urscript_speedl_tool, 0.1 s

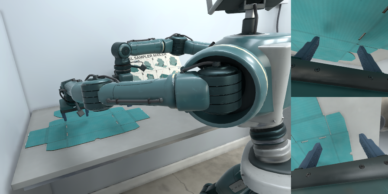R -103 280 788, -1 100 3, 38 3 -92, 88. L -361 374 866, -21 83 52, -92 1 -39, 90. Base. Camera 421, -2 33 94, 100 7 0

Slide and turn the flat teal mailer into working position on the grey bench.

speedl(in_tool([-0.078, -0.001, 0.122, -0.01, 0.04, 0.01]), a=5) # right
rq_move(144) # right
speedl(in_tool([0.000, 0.000, 0.000, 0.00, 0.00, 0.00]), a=5) # left
rq_move(46) # left
set_base([0.000, 0.000, 0.00])
